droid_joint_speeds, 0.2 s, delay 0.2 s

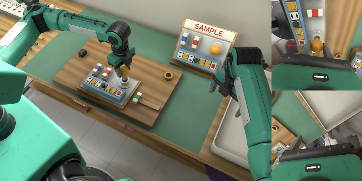R joints 112 56 -104 95 -78 93 -126, 604 -361 219, 0 1 -100, -28 -96 -1, 110. L joints 87 27 -84 105 88 -95 163, 540 59 133, 1 0 -100, 100 -7 1, 43. Torso joints 563. Camera 68 -448 942, 43 40 -81, 64 -77 -4

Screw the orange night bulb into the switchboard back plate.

[0.00, 0.00, 0.00, 0.00, 0.00, 0.00, 0.00, 0.00, -0.07, 0.01, -0.04, 0.00, -0.08, 0.05, -0.02, 0.63, 0.000]
